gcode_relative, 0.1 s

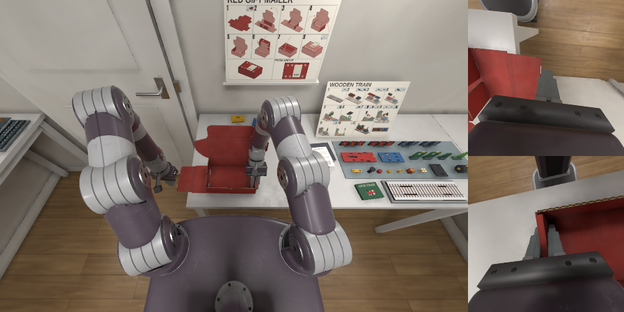R 344 -97 25, -47 0 -88, 1 100 0, 14. L 346 292 56, -1 0 -100, 10 99 -1, 0. Base. Head 0 57. Camera 9 2 810, 54 0 -84, 0 -100 0

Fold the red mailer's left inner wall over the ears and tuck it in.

T1 G91 G1 X0.0 Y0.0 Z0.0 A0.0 B0.0 C0.0 S11.5
T2 G91 G1 X0.1 Y1.5 Z-11.3 A-0.4 B0.0 C0.7 S0.2
